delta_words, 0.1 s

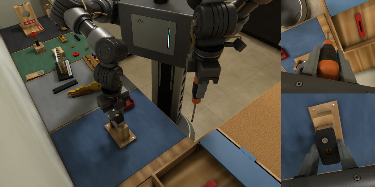R -123 658 520, 0 100 0, 81 0 58, 34. L 147 439 431, 0 100 0, 0 0 -100, 29. Base. Camera 1689, -3 72 69, 100 4 0

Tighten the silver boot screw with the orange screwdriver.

R down 2 close 34 L right 0 close 29 B500500500
